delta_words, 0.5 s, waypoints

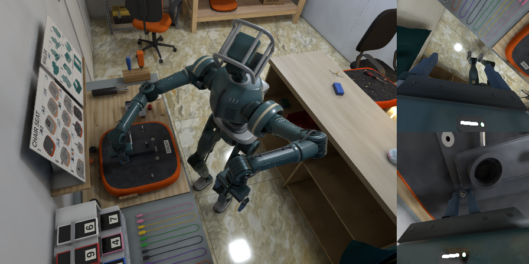R -307 1170 715, 2 100 0, 96 -2 28, 20. L 178 892 405, 0 100 0, -66 0 75, 110. Base. Camera 1277, 6 78 62, 100 -7 0

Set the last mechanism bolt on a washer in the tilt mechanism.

R right 45 up 80 away 15 tipaway 0 open 6 L right 0 B500500500
